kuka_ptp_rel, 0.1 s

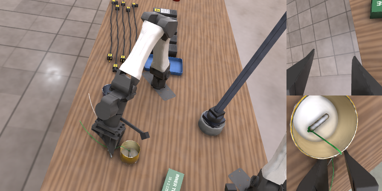R joints 27 15 117 23 91 81, 408 -79 20, 39 18 -90, 72 55 43, 34. L joints -33 -29 136 47 64 88, 316 329 132, 56 -16 -81, -77 -46 -44, 75. Camera 667 360 849, -43 -54 -72, -84 52 11

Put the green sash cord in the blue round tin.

R: PTP_REL {A1 -0.01, A2 0.03, A3 -0.01, A4 0.09, A5 0.00, A6 0.05}
R: GRIP(27.4)
